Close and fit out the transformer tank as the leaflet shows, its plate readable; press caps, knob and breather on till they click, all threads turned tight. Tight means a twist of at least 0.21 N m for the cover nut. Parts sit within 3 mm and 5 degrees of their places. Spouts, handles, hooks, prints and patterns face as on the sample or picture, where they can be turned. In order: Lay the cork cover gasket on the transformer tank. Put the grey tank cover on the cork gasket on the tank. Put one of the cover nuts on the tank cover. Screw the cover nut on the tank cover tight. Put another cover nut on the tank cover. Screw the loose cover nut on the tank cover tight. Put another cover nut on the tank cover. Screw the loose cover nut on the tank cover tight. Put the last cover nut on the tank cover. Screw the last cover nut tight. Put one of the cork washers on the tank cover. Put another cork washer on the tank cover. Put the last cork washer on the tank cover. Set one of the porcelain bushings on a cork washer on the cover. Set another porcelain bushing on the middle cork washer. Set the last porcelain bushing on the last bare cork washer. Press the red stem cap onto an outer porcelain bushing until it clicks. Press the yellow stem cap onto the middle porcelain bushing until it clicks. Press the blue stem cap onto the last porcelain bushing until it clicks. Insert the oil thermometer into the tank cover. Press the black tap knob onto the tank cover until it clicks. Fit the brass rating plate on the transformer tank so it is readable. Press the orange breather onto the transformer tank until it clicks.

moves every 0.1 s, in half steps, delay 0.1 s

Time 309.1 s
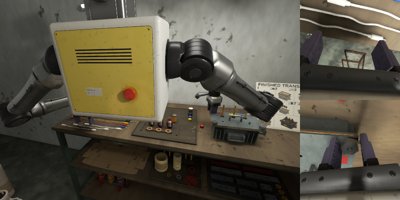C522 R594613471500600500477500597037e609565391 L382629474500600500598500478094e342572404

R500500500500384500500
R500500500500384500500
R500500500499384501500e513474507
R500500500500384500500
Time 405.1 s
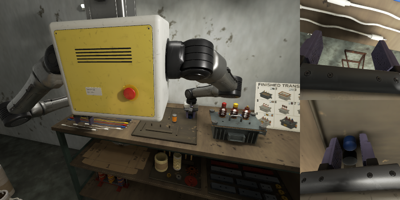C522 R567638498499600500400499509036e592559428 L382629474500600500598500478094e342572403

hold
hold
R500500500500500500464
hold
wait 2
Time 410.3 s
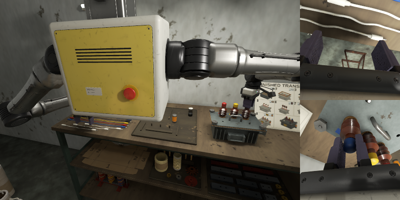C522 R634595448500600499419500442022e625524371 L382629474500600500598500478094e342572403

R500520500
R499524499
hold
hold
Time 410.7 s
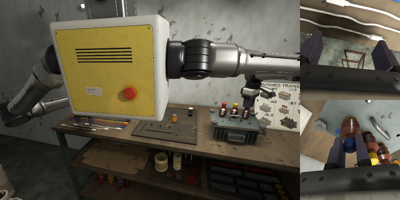C522 R634595448500600499419500442022e625525371 L382629474500600500598500478094e342572403

R500522500
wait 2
R500514500
R500504500500500500510
R500502500
hold
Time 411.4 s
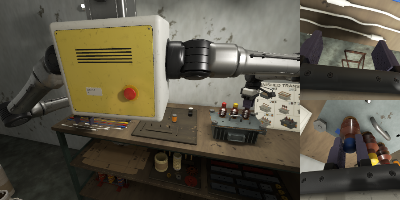C522 R634595448500600499419499442022e625525371 L382629474500600500598500478094e342572403

hold
R500498500
R500484500
R499468501500500500516 L500502500
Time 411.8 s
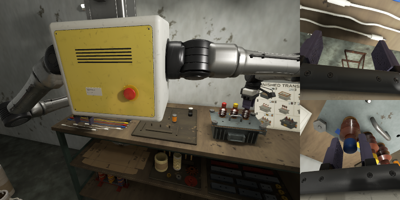C522 R634594448500600499419500442032e625524371 L382629474500600500598500478094e342572403

R488452516500506500500
R472444534500516500500
R451464556500528500500e499500545
R437500572500540500500
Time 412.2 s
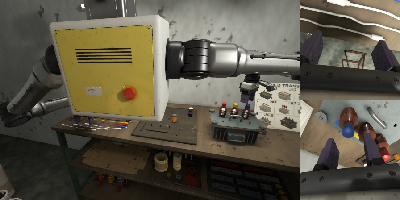C522 R628585455500600500413500452048e625523375 L382629474500600500598500478094e342572403

R433524579500548500500
R433536579500548500500
R433538577500548500500
R434540575500550500500
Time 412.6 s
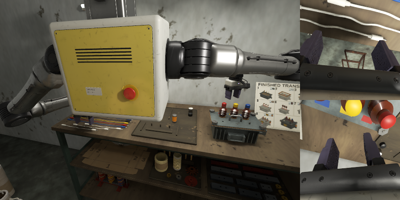C522 R614591472500600499401500485048e622530393 L382629474500600500598500478094e342572404

R435540576501550499500
R434540578501548499500
R433538577500548500500e460528580
R433538577500548500500e453526584
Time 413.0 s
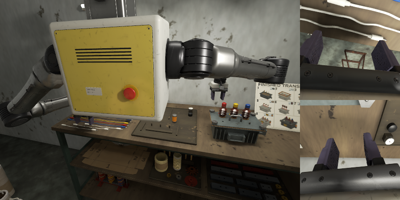C522 R601599487500600499402500518048e614537411 L382629474500600500598500478094e342572404

R434538578503548500500e448528580
R434540578503548500500
R434540575500548500500
R434538575500548500500
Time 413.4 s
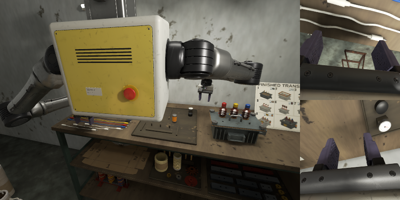C522 R586607504500600500414500552048e601543428 L382629474500600500598500478094e342572404

R439544569500546500500
R447552560501544499500
R466550540501534499500
R485542519503522500500
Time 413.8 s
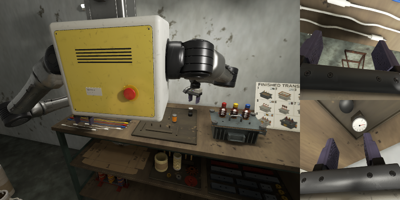C522 R573619518500600499438501579048e584550441 L382629474500600500598500478094e342572404

R499526504503512500500
R500510500500504500500
hold
hold
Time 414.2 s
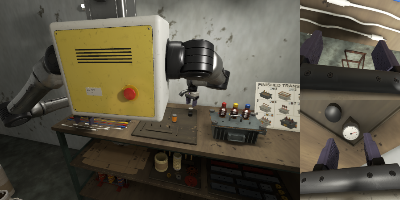C522 R573622519500600500443500582048e582552441 L382629474500600500598500478094e342572404

R501512501
R501528501500502500500
R499540501500504500500
R499542501
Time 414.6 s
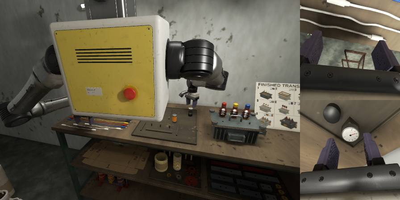C522 R573626519500600500443500582048e579554442 L382629474500600500598500478094e342572404

R500534500
R500524500
R501512501
hold
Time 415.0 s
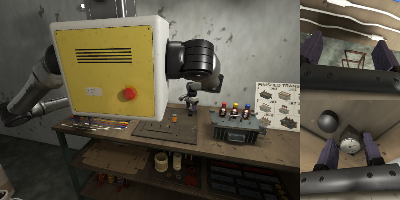C522 R573633519500600500444500583048e575557443 L382629474500600500598500478094e342572403

R500500500
R500500500500500500483
hold
hold
hold
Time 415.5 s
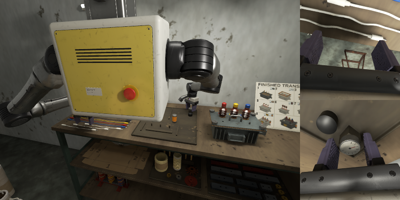C522 R573633519500600500444500583036e575557443 L382629474500600500598500478094e342572404

hold
hold
R500500500500500500496
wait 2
R500482500
R500462500e527476495
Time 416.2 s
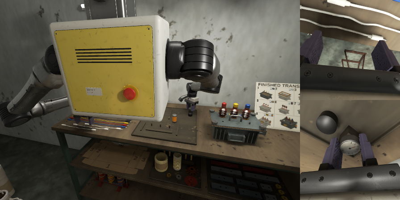C522 R573630519500600500444500583035e576556443 L382629474500600500598500478094e342572403

R501434501e541462491
R503414497e548456489
R506402484
R511402467
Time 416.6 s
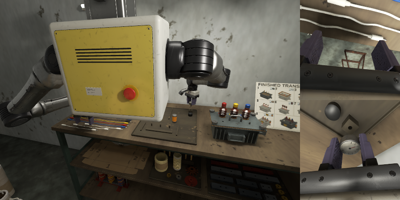C522 R573612517500600500444500583035e587547440 L382629474500600500598500478094e342572403

R517414445
R524428427
R527444414499498501500
R531456407
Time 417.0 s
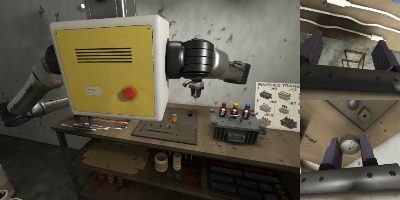C522 R578598504500600500443500582035e603540426 L382629474500600500598500478094e342572403

R533466402e564474415
R534470401500498500500e560472408
R534472401e551474409
R534474398497498500500e544474407
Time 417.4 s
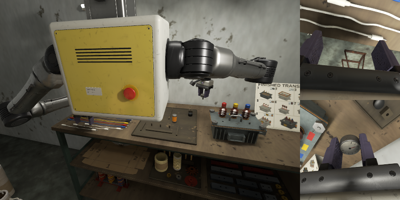C522 R585591483500600501442499582035e616535407 L382629474500600500598500478094e342572403

R534476398e538472405
R534478398499498501500
R534486398
R534496398
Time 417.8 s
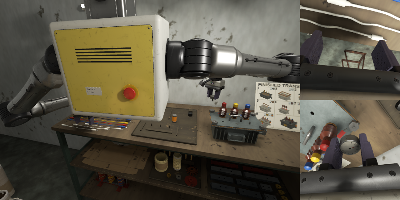C522 R592586461500600500441500581035e623529386 L382629474500600500598500478094e342572403

R531520404
R528544417500498500500
R520566443
R511578470
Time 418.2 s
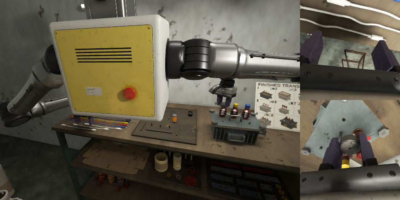C522 R598595443500600501441500580035e625525369 L382629474500600500598500478094e342572403

R504566490
R500546497
R500524500500498500500
hold
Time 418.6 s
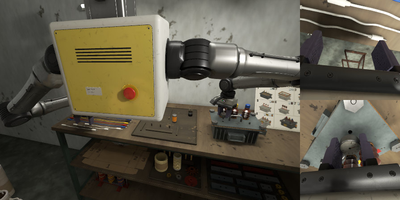C522 R599606442500600500440500580035e625528371 L382629474500600500598500478094e342572403

hold
hold
R500502500500502500500
R501506501500504500500
R501510501497506500500
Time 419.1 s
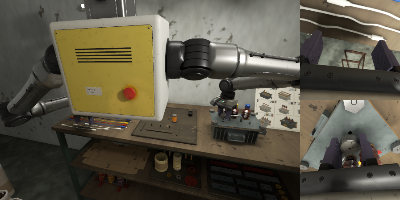C522 R599607442500600500441500581035e625528371 L382629474500600500598500478094e342572403

R501510501
R499510501500502500500
R500510500
R500510500
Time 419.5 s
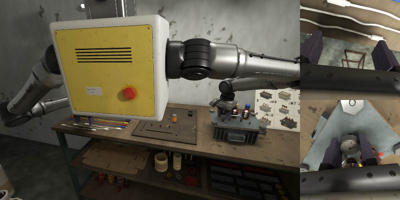C522 R599609442500600500443500582035e624529372 L382629474500600500598500478094e342572403

R500508500
R500508500
R500510500
R500510500
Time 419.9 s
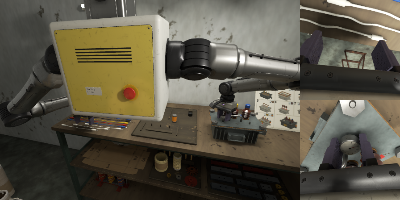C522 R599611442500600500443500582035e624530372 L382629474500600500598500478094e342572403

R500510500
R500510500
R500508500
R501508501
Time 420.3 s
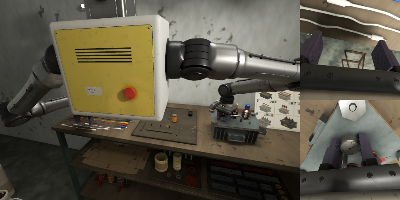C522 R599613442500600500443500582035e624531373 L382629474500600500598500478094e342572403

R501506501
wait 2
R500500500500500500510
R500500500500500500508
hold
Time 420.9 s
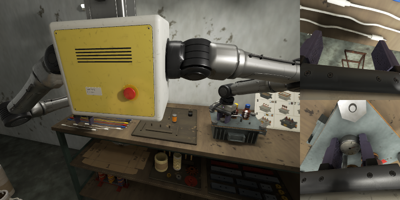C522 R599614442500600500443500582035e624532373 L382629474500600500598500478094e342572403

hold
hold
hold
R500498500
R500488500
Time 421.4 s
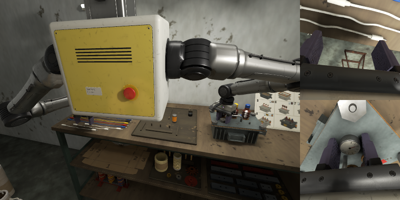C522 R599613442500600500443500582043e624531373 L382629474500600500598500478094e342572403

R500474500
R500450503
R499428504
R492416514500498500500
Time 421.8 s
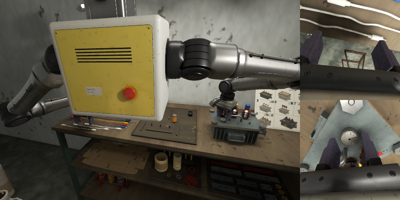C522 R598601443500600500443500582043e625528371 L382629474500600500598500478094e342572403

R486412530500496500500
R477422552500488500500e500490541
R470440571500478500500e497500565
R464466584500472500500e491516584
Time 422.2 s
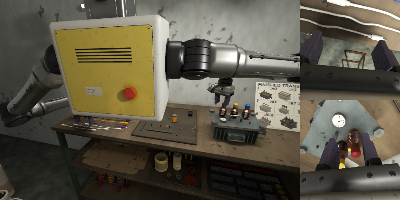C522 R593586455500600500433500575043e625526378 L382629474500600500598500478094e342572403

R459490590499472501500
R457504594500472500500
R459514592500472500500
R461524589500472500500
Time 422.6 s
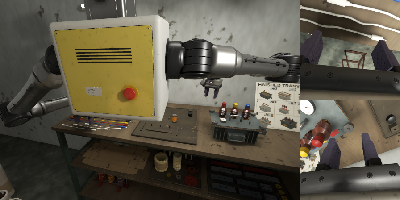C522 R584587475500600499419500559043e620532399 L382629474500600500598500478094e342572404

R460532588501472499500
R461540587503472500500
R463546582501472501500
R466556575500472500500
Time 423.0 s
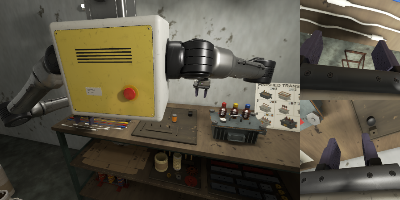C522 R576596493499600499408500540043e610538417 L382629474500600500598500478094e342572404

R469568569501470499500e446528567
R476580559501470499500e447530555
R481586548503472500500e450534546
R486590533501474501500e453540533
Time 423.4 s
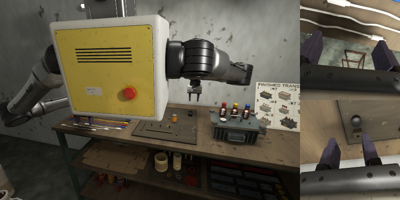C522 R570613505500600500402500520043e598545430 L382629474500600500598500478094e342572403

R491590522501474499500
R496576510501480499500
R500552503500488500500
R503528500500494500500
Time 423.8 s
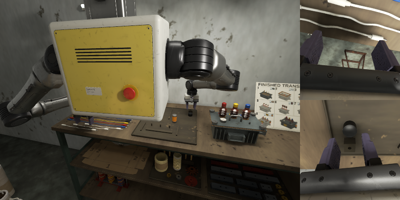C522 R569626508500600499400500507043e591552434 L382629474500600500598500478094e342572403

hold
R500502500
hold
hold
R500510500
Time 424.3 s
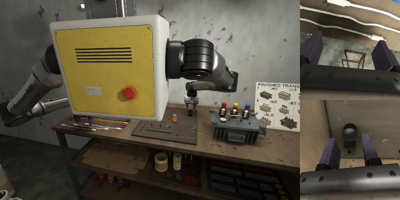C522 R569628508500600500400500506043e590553434 L382629474500600500598500478094e342572403

R501522501501504501500
R499534501
R500542500501504499500
R500540500
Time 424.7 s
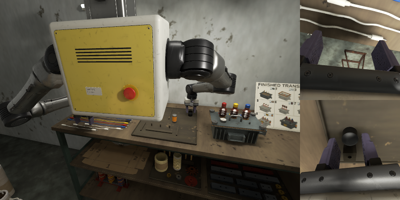C522 R569634508500600500400500509043e587557434 L382629474500600500598500478094e342572403

R500528500500500500500
R500514500
hold
hold
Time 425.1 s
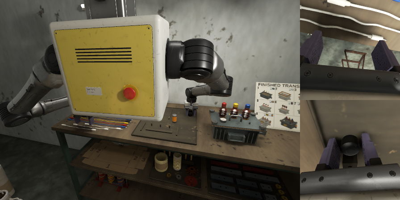C522 R569638508500600500400500509043e585559435 L382629474500600500598500478094e342572403

R500500500500500500460
R500500500500500500460
R500500500500500500460
hold
R500500500500500500460
hold
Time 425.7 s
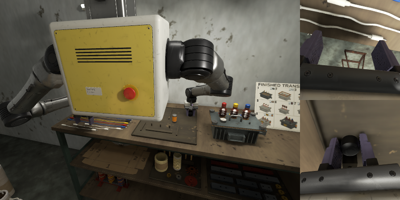C522 R569639508500600500400500509031e585559435 L382629474500600500598500478094e342572403

hold
hold
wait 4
R500484500
R500462500
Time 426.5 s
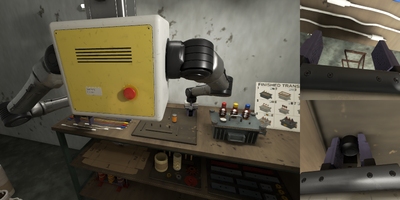C522 R569636508500600500400500509030e586558435 L382629474500600500598500478094e342572403

R503434500e532464494
R506414497e541454491
R511402488e547448484
R517400478
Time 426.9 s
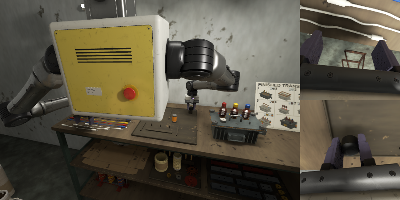C522 R571617506500600501400500509030e594549432 L382629474500600500598500478094e342572403

R528406466500494500500
R538412456500488500500
R547424443499484501500
R552434434499482501500
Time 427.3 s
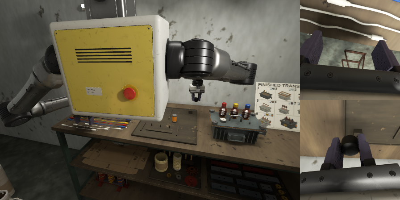C522 R578601497500600501400500501030e607540422 L382629474500600500598500478094e342572403

R558446428499480499500
R563454425499480499500
R565462424499480501500
R565468421499480501500
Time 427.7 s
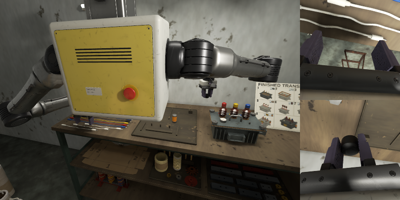C522 R593590479500600501401500484030e617533405 L382629474500600500598500478094e342572403

R566472419500480500500
R566476419500480500500
R566478419500480500500
R567480418500480500500
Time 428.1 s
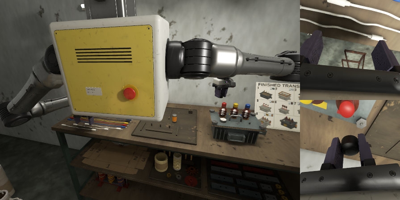C522 R606585464500600501404500471030e624527385 L382629474500600500598500478094e342572403

R567484418499480499500
R567492418497480500500
R566504419499480501500
R566518419500480500500
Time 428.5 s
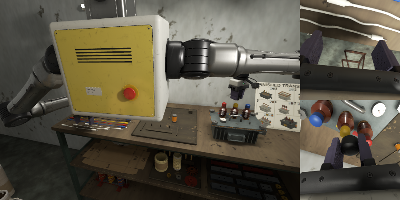C522 R622584444499600500411500455030e625521366 L382629474500600500598500478094e342572403

R559542429500482500500
R547564443500482500500
R530580465500482500500
R515582481501486499500
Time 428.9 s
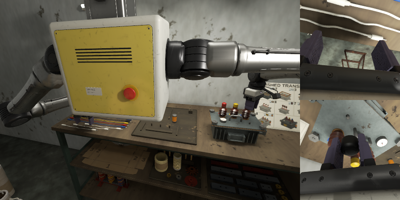C522 R631598433499600500417499444030e624519358 L382629474500600500598500478094e342572403

R505568494501492499500
R501546499
R500524500
hold
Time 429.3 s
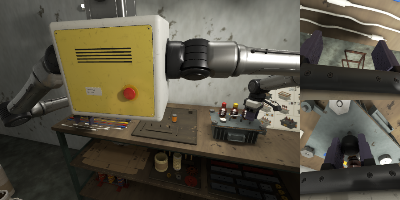C522 R631607433500600501419500442030e625522361 L382629474500600500598500478094e342572403

hold
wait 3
R500504500
R501508501
R500512503497500500500
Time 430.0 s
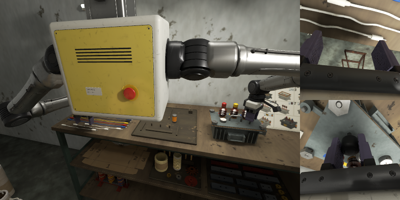C522 R631608433500600501419500442030e625522361 L382629474500600500598500478094e342572403

R499512501
R500510500
R500510500
R500512500
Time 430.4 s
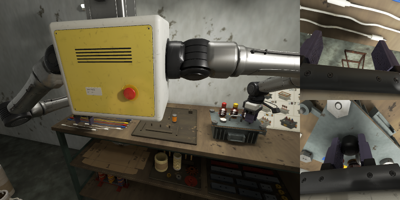C522 R631610433500600500418500442030e625523362 L382629474500600500598500478094e342572403

R500512500
R500510500
R500508500
R500510500
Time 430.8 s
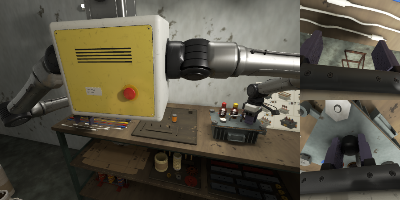C522 R631612433500600500419499442030e625524363 L382629474500600500598500478094e342572403

R500510500
R500514500
R500518500
R500524500
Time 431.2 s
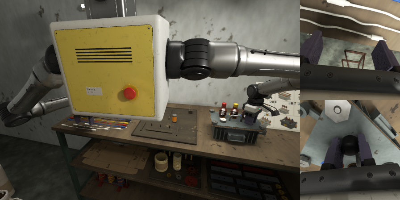C522 R631612433499600500418499442030e625524363 L382630474500600500598500478094e342572403

hold
R499500501500500500500
hold
hold
